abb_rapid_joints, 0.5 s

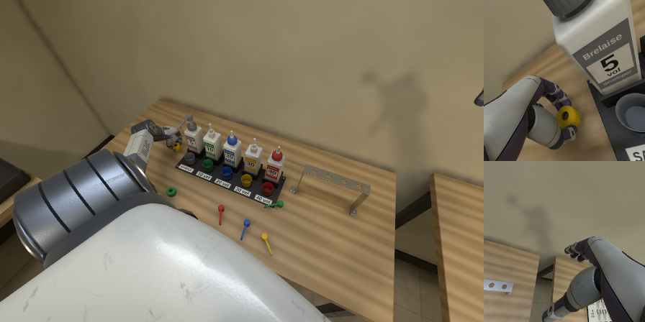R joints 104 18 -75 82 -113 94 -120, 625 -26 573, 0 0 -100, 100 0 0, 96, tips 15 -12 123, 21 106 124, 4 106 125, -13 107 122, -28 104 102. L joints -2 37 41 54 49 -46 -34, 366 729 40, 2 2 -100, -88 -46 -3, 31, tips 16 -23 124, 24 -69 125, 6 -69 125, -10 -40 61, -21 -40 55. Torso joints 849. Base. Head 44 52. Camera 104 52 773, 44 42 -79, 69 -72 0
T_ROB_R: MoveAbsJ [103.8,17.7,-75.1,81.8,-112.9,93.8,-119.6], vmax, fine, tool0;
T_ROB_R: g_MoveTo 96.0;
T_ROB_R: Set_thumb [15.0,-12.0,123.1];
T_ROB_R: Set_index [21.1,105.6,124.2];
T_ROB_R: Set_middle [4.0,106.3,125.3];
T_ROB_R: Set_ring [-12.5,106.7,121.6];
T_ROB_R: Set_little [-28.1,104.4,102.2];
T_ROB_L: MoveAbsJ [-1.9,36.7,40.9,54.3,49.3,-46.0,-34.1], vmax, fine, tool0;
T_ROB_L: g_MoveTo 30.7;
T_ROB_L: Set_thumb [15.6,-23.4,123.9];
T_ROB_L: Set_index [23.6,-69.2,125.0];
T_ROB_L: Set_middle [6.1,-69.0,125.1];
T_ROB_L: Set_ring [-9.6,-40.2,61.3];
T_ROB_L: Set_little [-20.9,-40.0,55.4];
Set_torso [849.2];
Set_base [0.0,0.0,0.0];
Set_head [43.9,52.2];

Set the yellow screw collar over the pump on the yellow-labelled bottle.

T_ROB_R: MoveAbsJ [103.8,17.6,-75.1,81.6,-112.9,93.8,-119.7], vmax, fine, tool0;
T_ROB_R: Set_thumb [14.9,-12.0,123.1];
T_ROB_L: MoveAbsJ [-8.3,38.8,46.9,80.0,41.0,-64.8,-12.6], vmax, fine, tool0;
T_ROB_L: g_MoveTo 15.1;
T_ROB_L: Set_thumb [16.6,-49.5,116.1];
T_ROB_L: Set_index [21.8,-56.9,122.1];
T_ROB_L: Set_middle [5.7,-54.7,120.4];
T_ROB_L: Set_ring [-9.6,-41.1,57.5];
T_ROB_L: Set_little [-21.3,-41.3,51.3];
Set_torso [848.3];
Set_base [0.0,-0.1,0.0];
